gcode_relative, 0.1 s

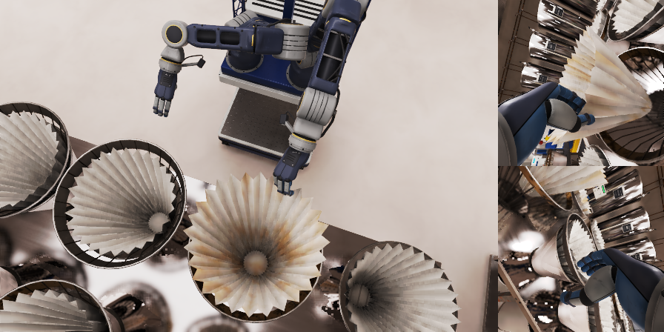R 641 -230 1111, 22 -24 -94, 96 21 17, 53, tips 12 6 104, 18 72 105, 4 72 105, -10 72 102. L 797 197 1198, 34 22 -91, -90 37 -25, 7, tips 12 -27 105, 17 -46 105, 3 -46 105, -11 -46 101. Camera 1039 190 1985, -32 -12 -94, -33 94 -1

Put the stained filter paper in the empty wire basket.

T1 G91 G1 X0.0 Y0.0 Z0.0 A0.0 B0.0 C0.0 S53.1
T2 G91 G1 X0.0 Y-0.1 Z-4.5 A-0.1 B0.3 C0.0 S0.0
